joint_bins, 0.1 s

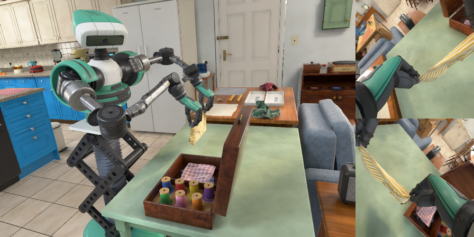R joints 70 26 -68 110 46 -91 59, 462 17 177, -13 -1 -99, 96 25 -13, 0, tips 15 40 125, 22 52 126, 5 51 125, -13 47 122, -28 48 109. L joints 117 70 -119 122 69 -58 52, 461 232 174, -14 0 -99, -98 12 14, 0, tips 13 -40 125, 22 -50 126, 3 -48 126, -13 -47 122, -28 -49 109. Torso joints 270. Base. Camera 810 -987 564, -37 87 -32, 93 36 -9

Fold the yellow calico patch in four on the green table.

126 129 129 134 131 123 132 0 128 128 128 128 128 128 128 128 128 128 128 128 128 128 128 129 133 129 134 132 122 129 0 128 128 128 128 128 128 128 128 128 128 128 128 128 128 128 128 128 128 128
